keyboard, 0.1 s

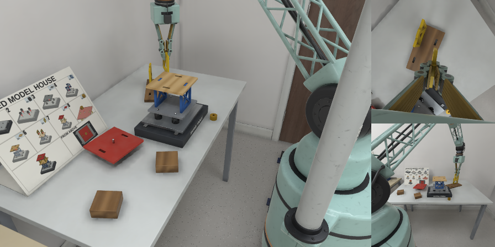R -95 516 1385, -1 100 3, 95 1 30, 6. Base. Camera 722, 0 55 83, 100 -1 0

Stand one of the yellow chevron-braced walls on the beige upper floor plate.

> d5 r14 s18 q4 x6
